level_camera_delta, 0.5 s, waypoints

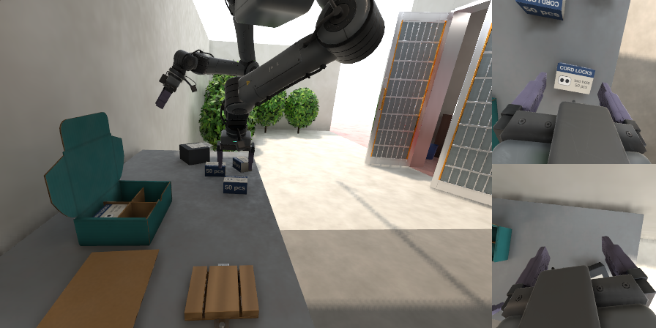R -360 87 1000, -49 85 -20, -37 0 93, 94. L -26 260 759, -1 95 31, 100 1 1, 93. Base. Camera 362, 1 32 95, 100 -5 0

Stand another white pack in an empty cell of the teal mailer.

R500500500 L505506503500503500500
